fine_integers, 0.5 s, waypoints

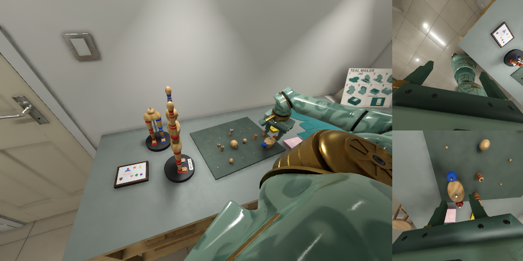R 194 -659 96, -5 -22 -98, 97 -22 0, 51. L 417 200 381, 0 0 -100, 0 -100 0, 110. Base. Head -46 42. Camera 135 -60 551, 52 -53 -67, -72 -70 0
19433,-65950,9606,23394,18608,-2610,5054,41741,19964,38050,-31401,-1,36,11000,0,0,0,-7990,7390

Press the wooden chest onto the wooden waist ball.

19230,-65874,8135,23396,18606,-2614,5054,41732,19968,38045,-31402,0,40,11000,0,1,1,-7986,7391
